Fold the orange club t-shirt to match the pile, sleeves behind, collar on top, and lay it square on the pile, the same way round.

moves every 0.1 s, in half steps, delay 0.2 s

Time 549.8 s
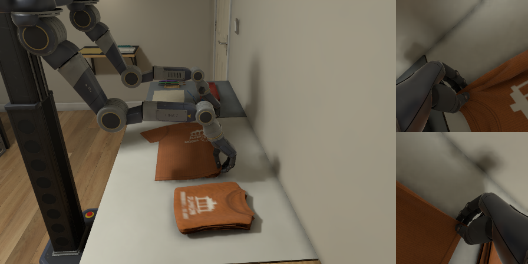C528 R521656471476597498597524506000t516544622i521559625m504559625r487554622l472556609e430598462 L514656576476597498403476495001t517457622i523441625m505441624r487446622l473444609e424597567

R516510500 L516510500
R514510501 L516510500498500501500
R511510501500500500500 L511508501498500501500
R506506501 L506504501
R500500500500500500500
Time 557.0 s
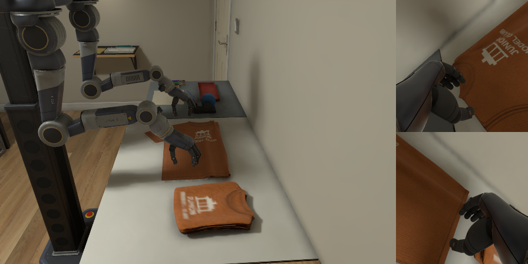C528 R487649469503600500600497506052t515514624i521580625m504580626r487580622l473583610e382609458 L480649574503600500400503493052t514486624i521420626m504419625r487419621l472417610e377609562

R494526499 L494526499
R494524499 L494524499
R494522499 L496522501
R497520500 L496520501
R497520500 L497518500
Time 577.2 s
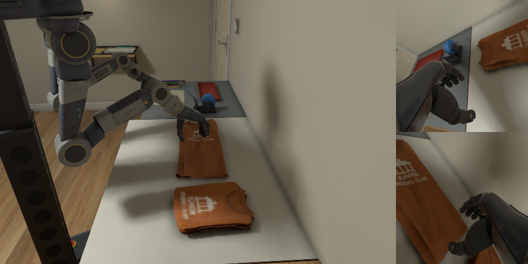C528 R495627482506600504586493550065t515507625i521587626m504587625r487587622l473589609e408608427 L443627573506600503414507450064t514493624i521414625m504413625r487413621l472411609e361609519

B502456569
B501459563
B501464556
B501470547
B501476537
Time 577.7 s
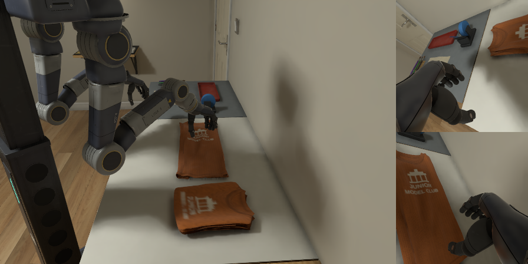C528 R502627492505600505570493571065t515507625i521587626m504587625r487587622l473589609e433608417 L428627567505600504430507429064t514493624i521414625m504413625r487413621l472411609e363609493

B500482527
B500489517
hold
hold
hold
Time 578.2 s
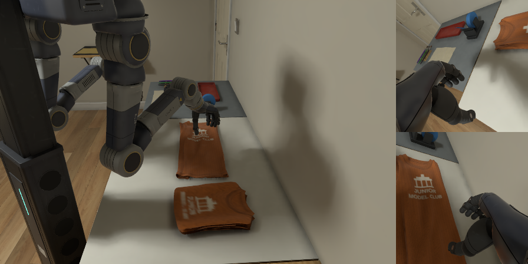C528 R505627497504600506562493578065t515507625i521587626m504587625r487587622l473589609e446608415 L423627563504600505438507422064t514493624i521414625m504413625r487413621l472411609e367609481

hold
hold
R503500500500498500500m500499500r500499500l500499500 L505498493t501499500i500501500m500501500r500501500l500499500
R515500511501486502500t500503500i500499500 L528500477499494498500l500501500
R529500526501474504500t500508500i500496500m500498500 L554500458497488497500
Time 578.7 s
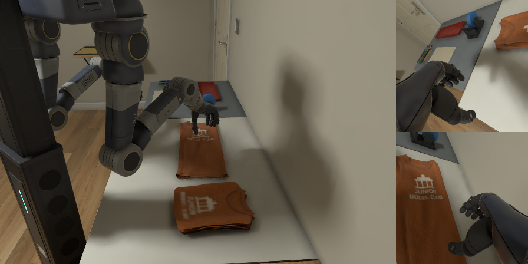C528 R504627498504600505562493578065t515507625i521587626m504587625r487587622l473589609e446608415 L422627564504600505438507422064t515493624i521414625m504413625r487413621l472411609e366609481

R534502532501470504500t500502500i500499500m500499500 L566502451497486497500
R534502532501470504500t500498500 L566502451496486498500l500500499
R531504529501470504500 L563504451496488498500l500500499
R528504528503472503500 L560504453497488497500l500500499
R526504528503474503500 L557506456497488497500l499494498
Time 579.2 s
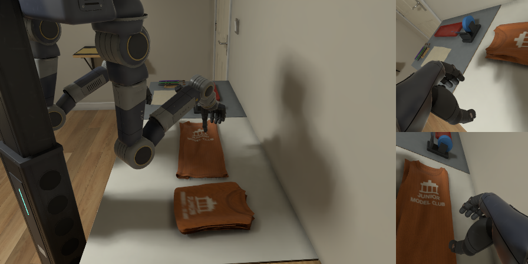C528 R512628505499600506541495591061t515510625i521585626m504585625r487586622l473588609e453609426 L438628553506600503447505415063t515492624i521414625m504414625r487414621l473417611e365609482

R524504527500474503500 L555508457497488497500
R523506525500474503500 L554508458497488497500
R520508525500476503500 L551508461497490497500
R519510523500478503500 L550510464497490497500l500500499
R518510522500480503500 L547510466497490497500
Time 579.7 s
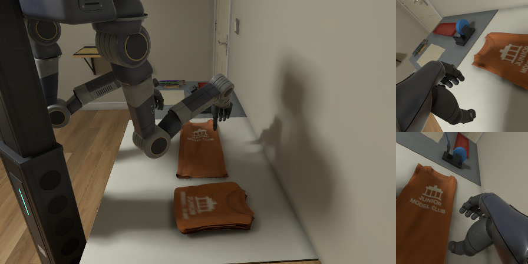C528 R519630513494600506517495598062t515509625i521585626m504585625r487586622l473588609e464608438 L453630541508600502457505410063t515492624i521414625m504414625r487414621l473416610e368609490

R514510520500480503500 L543510467499490498500l500500499
R514510520501480502500 L540512470499492498500l498494498
R512512518501482502500 L537514472497492497500
R508514516500484503500 L535514474497492497500
R507514515498486501500 L532514476499492498500
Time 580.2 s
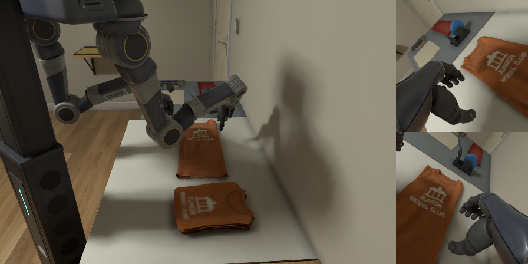C528 R524633519491599504498496600062t515509625i521585626m504585625r487586622l473588609e473604446 L466633532510600501465504406062t515492624i521414625m504414625r487414621l474418611e376609498

R506514513498486501500 L530514480499492498500
R505512512501488502500 L527514483500494497500
R503512510501490502500 L524514485500494497500
R502514509500492500500 L521514488499494498500
R498516507500492500500 L518514490499494498500
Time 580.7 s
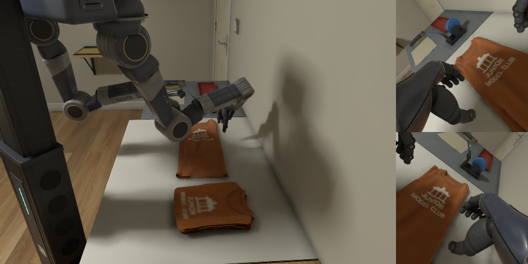C528 R526638523488599502485496599062t515509625i521585626m504585625r487586622l473588609e479601450 L475638527512599501472504404062t515492624i521414625m504414625r487414621l473416611e384607503

R497518505500494500500 L515518493499496498500
R494518505498494501500 L513518494500496497500
R494522505 L512522495500496497500
R491524505501496502500 L512526495499496498500
R488528505501494502500 L512528495499496498500
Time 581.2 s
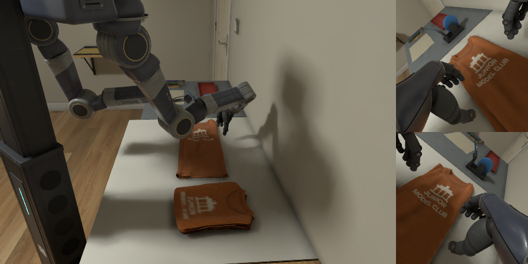C528 R526643525487599500478497598062t515509625i521585626m504585625r487586622l473588609e481599452 L480643525513599501477504403062t515492624i521414625m504414625r487414621l473416611e389606504

R487530503 L510530497500496497500
R486532501500498500500 L507534499502496499500
R483534498500498500500 L506534498
R482534500500498500500 L503534497500498500500
R480532498500498500500 L502532499499498498500
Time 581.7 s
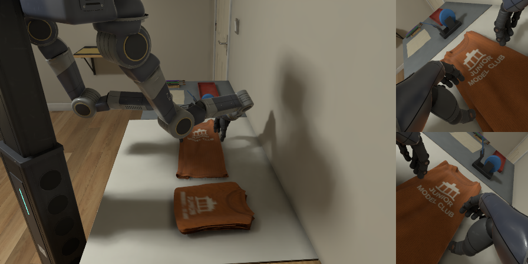C528 R523651526486599500475496597062t515509625i521585626m504585625r487586622l473588609e481599453 L484652524514599501481504402062t515492624i521414625m504414625r487414621l473416611e392605504

R486520499 L500520500499498498500
hold
hold
hold
R499498498
hold
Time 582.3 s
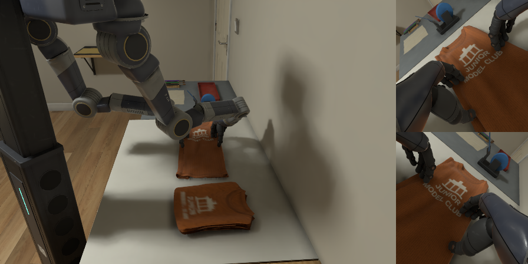C528 R520657525486599500474496596062t515509625i521585626m504585625r487586622l473588609e480600452 L484657524514599501482503402062t515492624i521414625m504414625r487414621l473416611e393605504

hold
L496500498
hold
L497498500
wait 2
R497504500 L498504501
R494512499 L498512501
R493516501 L500514500
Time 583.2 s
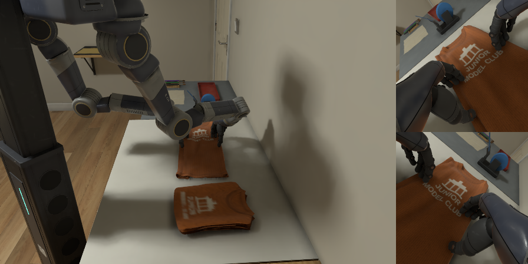C528 R520657525486599500474496596062t515509625i521585626m504585625r487586622l473588609e480600452 L484657524514599501482503402062t515492624i521414625m504414625r487414621l473416611e393605504

R493516501 L500514500
R493514501 L498512501
R494514499 L497510500
R493514498m500501500 L499508498
L500508500t499500500
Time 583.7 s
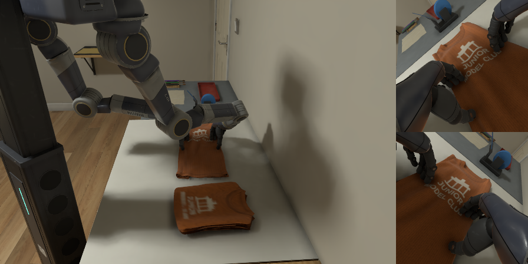C528 R519661526486599500474496596062t515508625i521585626m504585625r487586622l473588609e479600452 L484661524514599501482504402062t515492624i521414625m504414625r487414621l473416611e393605504

Rm500502501 L498508501
R495510497498500501500 L497508500t500501500
hold
Rm500503501
R496510495t501501500 Lr501500500
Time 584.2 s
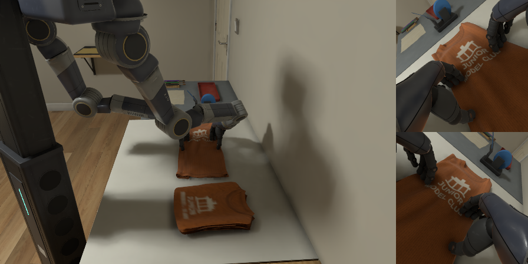C528 R519661526486599500474497597062t514508624i521585626m504584625r487586622l473588609e480600452 L485661524515599501482503402063t515492624i521415625m504414625r487414621l473416611e394605504

hold
R495508497 Lm500500501
Rt501501500m500503501 L497506500r500501500
hold
Rt502501500 Lt501500500
Rm500504501 Ll501500500
hold
Rt501500500 Lr499500500l500499499
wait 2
Lt501500501m500499500l499498499
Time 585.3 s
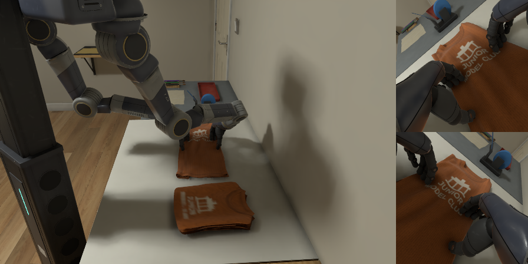C528 R519661526486599500474496597062t515509624i521585626m504585625r487586622l473588609e479600452 L485661524515599501482504402063t515492624i521415625m504415626r487414621l474417611e394605504

Rt500502501i500498500m500500501r500498500l500498500 Lt501498501i500502500m500501500r500502500l498493498
R496510498t500505500m500499500r500494500l500494500 L496508498t501495500r500506500l498499498
Rt500509500i500496500m500498500 Lt501490499i500504500m500503500
Rt500512499i500496500m500498500 Lt501484499i500507500m500504500
Rt500511499i500495500m500496500r500497500l500498500 Lt501485498i500508499m500506499r500503500l500502499
Rt500510499i500495500m500495500r500496500l500497500 Lt500490499m500506500r500505500l500504500
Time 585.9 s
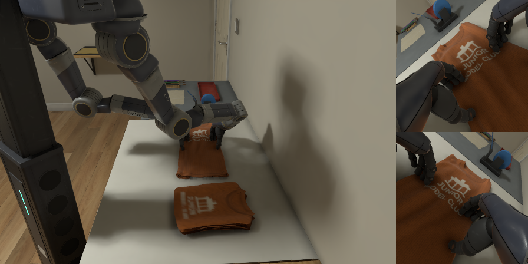C528 R519661526486599500474496597058t515511624i521583626m504584625r487581622l473582609e480600452 L485661524515599501482503402058t515489624i521417625m504415625r487419621l473418610e394605504

R496508495t500505500m500494500r500495500l500496500 Li500504500m500506500r500506500l500506500
Ri500497499m500495500r500495500l500495500 Lt499500500i500501500m500504500r500503500l500503500
R496510495t499500500m500496500r500496500l500496500 Lt499506501i500498501m500501501r500499500l500498500
Ri500499500m500497500r500497500l500496500 Lt499510501i500496500m500498500r500495500l500495500
Rt499499501r500498500 Lt499510501i500496500l500495500
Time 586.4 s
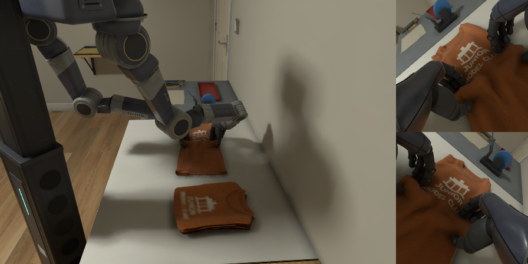C528 R519661526486599500474496596041t516522624i521576625m504579625r487575622l473577609e480600452 L485662524515599501482504402036t516475623i521425625m504423625r487425622l472424609e394605504

Rt500498501i500501501m500498501 Lt499509501m500498501
Rr500499500 Lt499506501i500501500m500501501r500501500l500501500
Rl500501500
Rt499496500m500499500r500503500l500504500
Rt499495500m500500501r500505500l500506500
Rr500505500
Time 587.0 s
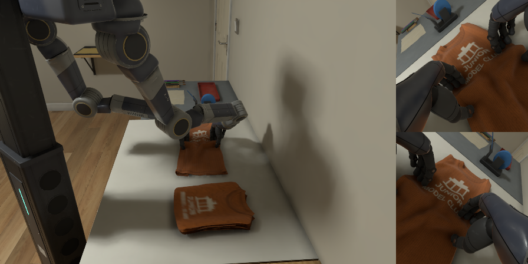C528 R519661526486599500474496596040t516521624i521576626m504577625r487572622l472574609e480600452 L485661524515599501482504402047t515484624i521422625m504422625r487422622l472420609e394605504

R498508494t499495501i500501500 Lt499503500
Rt499498501i500499500m500498501r500499500l500499500 L496506498t499500500i500502500m500503500r500502500l500502500
R498510494 Lt500495500m500502500r500505500l500506500
Rm499497500 Lt500486498i500506499m500503499r500505500
Lt501480496i500509499m500505499r500504500
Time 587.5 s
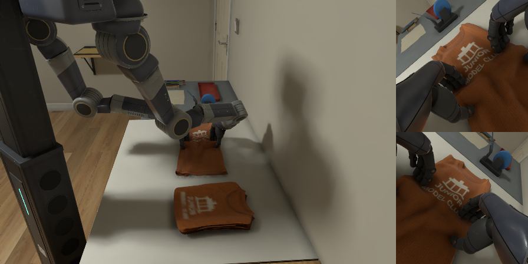C528 R519661526486599500474496596043t515519625i521576626m504577625r487576622l472579609e480600452 L485661524515599501482504402046t515484624i521424625m504424625r487423622l472421609e394605504

Rt500501500i500497500m500496500r500498500l500497500 Lt501483496i500509499m500505499r500504500l500503500
Rt500504499m500499500r500494500l500493500 L497506500t500492499m500505500r500505500l500504500
R496508495t500509499i500494499m500498500 Lt500500501m500504500r500505500l500505500
Rt500512498i500494499m500497500r500495500l500496500 L497506497t499504502i500500501m500503501r500504500l500505500
R496508495t500508499l500498500 L497508497t499505502r500504500
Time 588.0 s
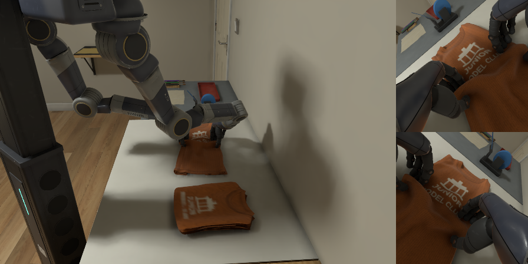C528 R519661526486599500474496596038t516521624i521573626m504575625r487572622l472573609e480600452 L485662525515599501482504402018t516465621i521434624m504429624r487431622l472429609e394605504

Rt500503500r500497500l500497500 Lt499505502l501503500
Rt500499500m500498500r500497500l500497500 L496508498m500501501r500503500l501503500
R496510495t500498500l500497500 Lt499504501m500501501
Rr500498500 L496508498r500502500
Rt500498501i500501500m500499501r500499500l501500500 Lt499505501i500499500r500499500l500499500
Rt500496501i500502500r500503500l500503500 Lt499507501i500497501m500498501r500495500l500495500
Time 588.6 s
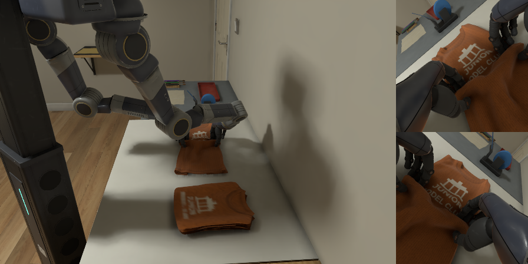C528 R519661526486599500474496596026t516528623i521567625m504572624r487566622l472568609e479600452 L485662525515599501482504402020t516468623i521434625m504432624r487437622l473435609e394605504

R498510494t499495501i500503500r500505500l500506500 L495506497t500508501i500496501m500497501r500492500l500492500
R498510494t499495501i500503501 Lt500508501i500496500m500497501l500493500
Rt499494501r500503500 L496508498t500507501i500497500m500497501
Rt499494501r500502500 Lt499507501
Rt499494501m500500501 Lm499497501
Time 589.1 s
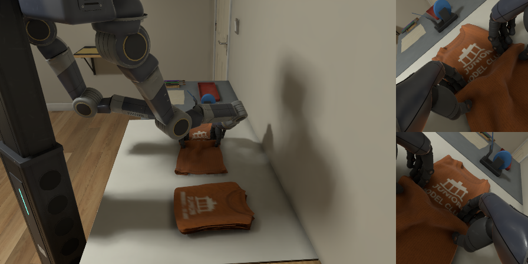C528 R519661526486599500474496596030t515526624i521571625m504571625r487570622l472573609e479600452 L485661524515599501482504402029t516474624i521430625m504431625r487430622l473427609e394605504

R498510494t500498501i500498500m500499501r500499500l500498500 Lt499503501i500502500m499500501r500501500l500502500
Rt500502500i500497499m500500501r500494500l500494500 Lt500497500r500506500l500506500
R498510494t500508499i500494499m500499500 Lt500492499i500504499m500501500
Rt501512497i500493498m500497499 Lt500490498i500505499m500502499l500504500
R496508495 Lt500492498m500503499r500502500l500503500
Rt501512497i500494499m500496500r500498500l500499500 Lt500491498i500505499m500503500r500502500
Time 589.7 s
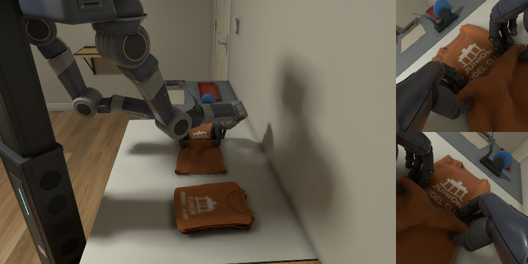C528 R519661526486599500474496596025t515528624i521566625m504571625r487566622l472568609e480600452 L485661524515599501482504402025t516471624i521432625m504431625r487434622l473432609e394605504

Rt500509497i500495499m500496500 Lt501492498i500504499m500503500
R496508495t501515495i500492498m500494500r500498500l500498500 L496508498t501487496i499507498m500505500r500502500l500502500
Rt501511496r500498500l500497500 Lt501491497
Rt501508498r500498500 Lt500495498i500504499r500502500l500502500
Rm500497500r500498500l501497500 Li500504499l500502500
